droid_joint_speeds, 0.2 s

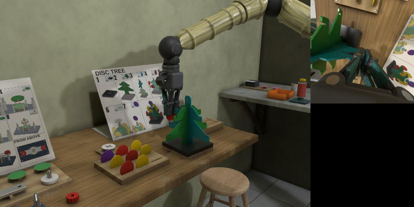R joints 123 13 59 96 -58 -68 -12, 713 96 125, 0 0 -100, 98 -18 0, 2. Torso joints 509. Camera 102 863 411, 65 -72 -25, -75 -67 -2

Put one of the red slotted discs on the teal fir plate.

[-0.01, -0.01, -0.01, 0.01, -0.01, 0.03, 0.01, 1.00, 0.000]
